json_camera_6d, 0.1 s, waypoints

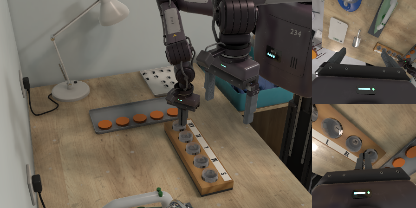R 99 65 1559, 1 84 54, -87 -26 43, 4. L 160 4 935, 1 85 53, -59 -42 69, 110. Base. Camera 1774, -1 -84 -53
{"right": {"position": [0.099, 0.065, 1.559], "rotation": [-0.499, 0.467, -0.730, -0.867, -0.261, 0.425], "gripper": 0.004}, "left": {"position": [0.160, 0.004, 0.935], "rotation": [-0.806, 0.323, -0.496, -0.592, -0.424, 0.685], "gripper": 0.110}, "base": [0.000, 0.000, 0.000]}

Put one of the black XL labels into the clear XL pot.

{"right": {"position": [0.109, 0.091, 1.526], "rotation": [-0.476, 0.475, -0.740, -0.879, -0.248, 0.407], "gripper": 0.000}, "left": {"position": [0.161, 0.004, 0.934], "rotation": [-0.806, 0.322, -0.497, -0.592, -0.425, 0.685], "gripper": 0.110}, "base": [0.000, 0.000, 0.000]}
